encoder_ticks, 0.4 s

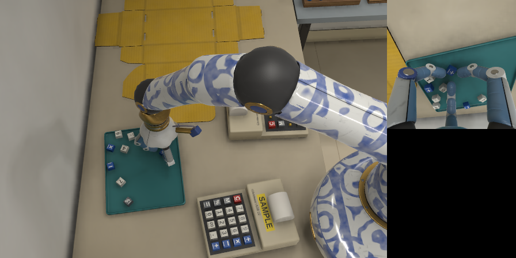R joints 13 58 -15 84 23 41 -91, 557 -204 25, 2 2 -100, 61 79 3, 25, tips 0 -20 132, 18 10 132, -18 10 132. Torso joints 592. Base. Camera 453 251 974, 2 -48 -88, -100 4 -4
2199,2710,1877,3002,2306,2509,1008,25,0,-20,132,18,10,132,-18,10,132,592,0,0,2048

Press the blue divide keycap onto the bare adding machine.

2239,2695,1910,3015,2326,2502,967,25,0,-21,132,18,10,132,-18,10,132,592,0,0,2048
